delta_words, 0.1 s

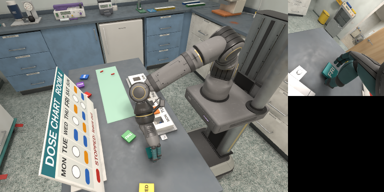R 21 511 279, 0 100 -1, 27 -2 -96, 50, tips 13 8 105, 18 71 105, 3 70 106. Base. Camera 536, -2 67 74, 100 2 0

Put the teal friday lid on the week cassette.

R down 11 tipaway 0 close 7t500504500i500495500m500495500 B500500500
